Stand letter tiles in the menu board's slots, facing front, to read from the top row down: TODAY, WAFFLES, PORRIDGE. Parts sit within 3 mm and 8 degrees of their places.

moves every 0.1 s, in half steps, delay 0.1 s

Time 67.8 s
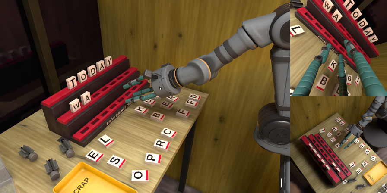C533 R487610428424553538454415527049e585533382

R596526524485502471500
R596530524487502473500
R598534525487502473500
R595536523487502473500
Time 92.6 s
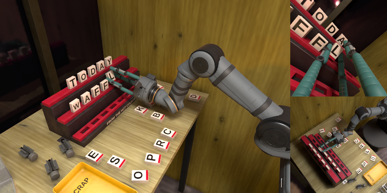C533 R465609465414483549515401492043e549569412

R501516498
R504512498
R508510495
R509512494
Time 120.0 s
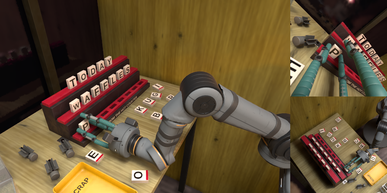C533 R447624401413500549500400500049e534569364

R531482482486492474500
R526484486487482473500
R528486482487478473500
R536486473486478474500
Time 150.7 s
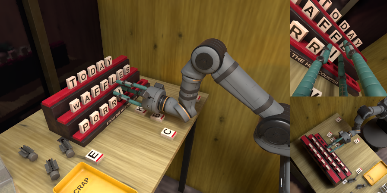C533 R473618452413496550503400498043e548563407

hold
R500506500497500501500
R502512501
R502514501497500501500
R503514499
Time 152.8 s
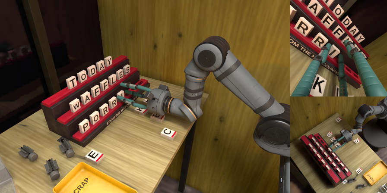C533 R479621449414506550496400505050e550561407

R540484490483516475500
R555486499483518475500
R570490509484516473500
R576496518482514472500
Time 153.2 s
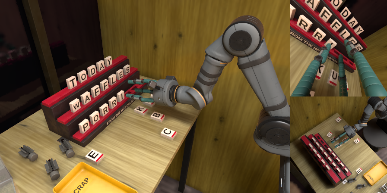C533 R489617448423528557479404519050e564543395

R581500521483512470500
R584504525483510470500
R584508528482506469500
R585510531480502468500
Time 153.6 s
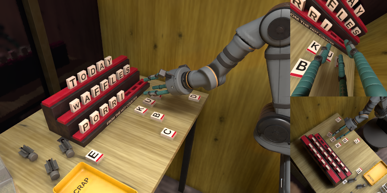C533 R508617452436551558461414533050e584534388

R585512531482500469500
R585514531481496471500
R583516529481494471500
R582518531480492473500
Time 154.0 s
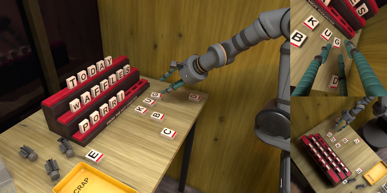C533 R526619459449572548442430543050e597532389

R577522528480490473500
R577526528479488473500
R571528526478488474500
R563530524478488474500
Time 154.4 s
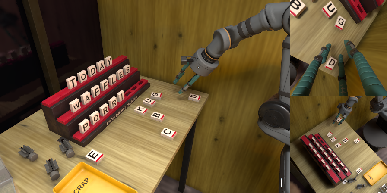C533 R542623464461585535428448546050e604532399

R549532517478488474500
R533532512478488474500
R519526507481490478500
R510520504485492483500
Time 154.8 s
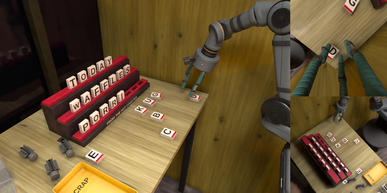C533 R553630469478596514414474545050e601535412

R502512501490496489500
R498504499496498495500
hold
hold
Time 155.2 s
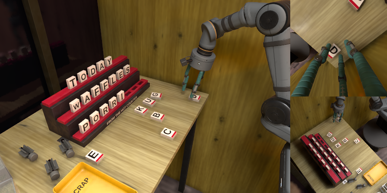C533 R554632469484599507412483543050e597538419

hold
R500514500500500500504
R500526500
R500526500
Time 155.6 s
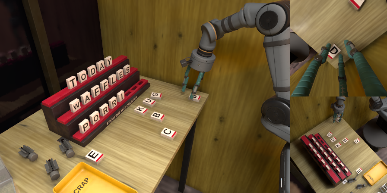C533 R554634469484598507412483543052e597538419

R500516500
R500506500
hold
hold
R500500500500500500487
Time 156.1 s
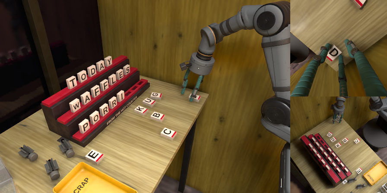C533 R554637469484598507412483543054e596538420

hold
hold
hold
hold
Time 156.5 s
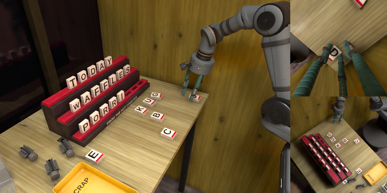C533 R554637469484598507412483543044e596538420

hold
R500494500505500503500
R499482497514502511500
R489466495520504517500
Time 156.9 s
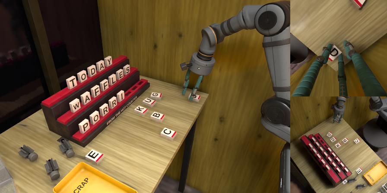C533 R554636469482598510412479543043e596538419

R470454495525506521500
R447454494525506523500
R432460492527506524500
R424464492526506526500
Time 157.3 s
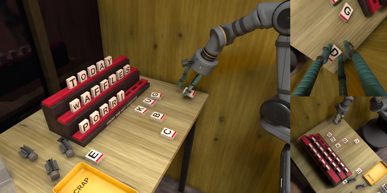C533 R547628468469591527418460541043e602533407

R420468492523506527500
R419472493522506528500
R415476491521506530500
R415478491521504530500
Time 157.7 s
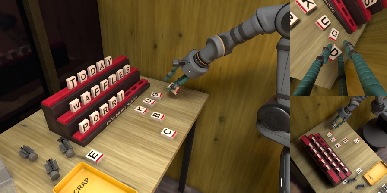C533 R530621466454577544431437535043e598533398

R413480492520502532500
R412484493516500534500e451510514
R412486493516498534500
R411488491516494534500
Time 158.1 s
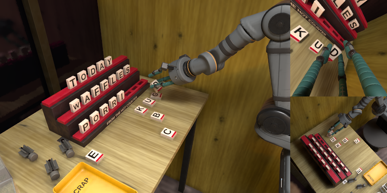C533 R511617465439556556449418527043e589534397

R412494493513492535500
R418500498513490535500
R426504498513490535500
R438510496515488533500
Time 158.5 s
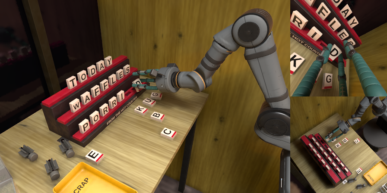C533 R492615464425532557471406515043e573541404

R455516500516486531500
R473518502515486529500
R489514502511490524500
R496508500507492514500
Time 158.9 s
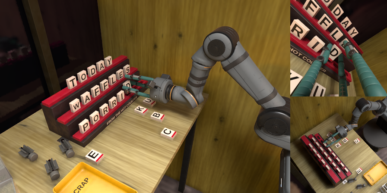C533 R481619463414505551495400502043e559556415

R500502500503496507500
hold
hold
hold
R500506500
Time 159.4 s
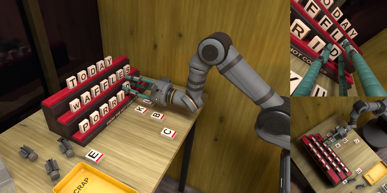C533 R481619463413500549500400500043e556562419

R500512500
R500514500
R502514501
R506520499
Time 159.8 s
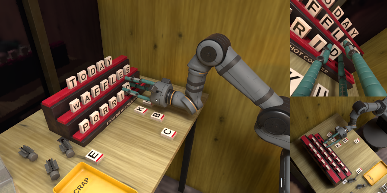C533 R481621463413500549500400500043e555563420

R508516495
hold
R504506498
hold
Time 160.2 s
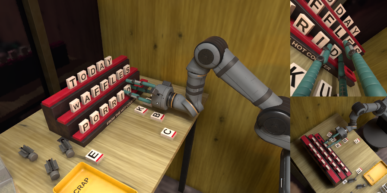C533 R482623463413499549500400499043e554566421

hold
R500500500500500500500
hold
hold
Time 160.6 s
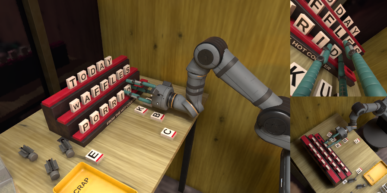C533 R483623463413499549501400499043e554566421

hold
R500500500500500500507
hold
hold
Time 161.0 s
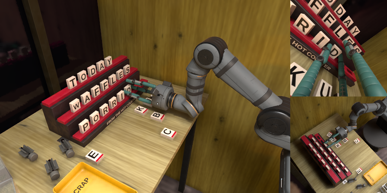C533 R483623463413499549501400499047e554566421

hold
R500500500498500499500
R512494493493500488500
R526490486488500478500
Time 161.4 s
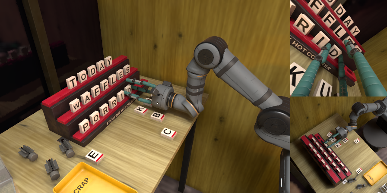C533 R483624463413501549499400500050e554566421

R530486483487504473500
R521486490488508466500
R518486490489508465500
R528486494489508465500
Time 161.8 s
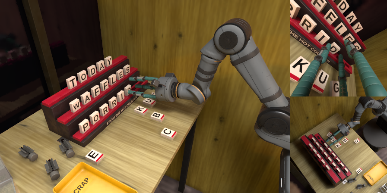C533 R488620460418524551478403510050e565549412

R535490501489506462500
R535494508489504462500
R535500515488502464500
R535508520488498464500
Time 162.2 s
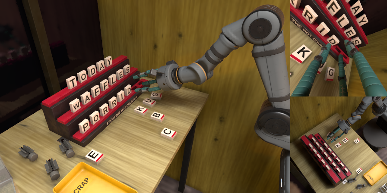C533 R495618461430549551453414518050e579538401

R534514522487496465500
R531516522487494465500
R528520523484492466500
R528524523483490468500
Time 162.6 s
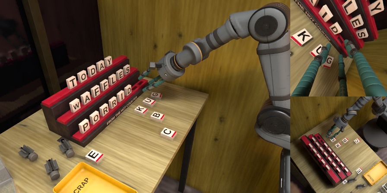C533 R502620465444571543431431523050e583537402

R526528522482490469500
R520530517481490471500
R514532511478488472500
R511532509478488472500
